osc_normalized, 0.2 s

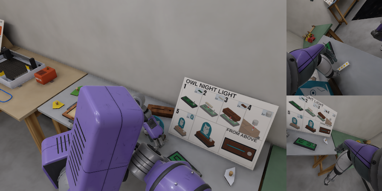R 355 -10 244, 0 0 -100, 100 0 0, 96, tips 15 -12 123, 21 106 124, 4 106 125, -13 107 122. L 419 315 52, 15 4 -99, -30 95 -1, 30, tips 15 -25 124, 24 -69 125, 7 -69 125, -10 -40 66. Base. Camera 145 -329 892, 26 74 -62, 94 -35 -2

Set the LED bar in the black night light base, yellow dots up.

[0.000, 0.000, 0.000, 0.000, 0.000, 0.000, -1.00, 0.000, 0.000, 0.000, 0.000, 0.000, 0.000, 0.000, 0.000, 0.000, 0.000, 0.000, 0.000, 0.000, 0.000, -0.113, 0.014, 0.001, -0.001, 0.44, 0.000, -0.017, 0.000, 0.000, 0.008, 0.000, 0.000, 0.019, 0.000, 0.000, 0.000, 0.000, 0.000, 0.000, 0.000]
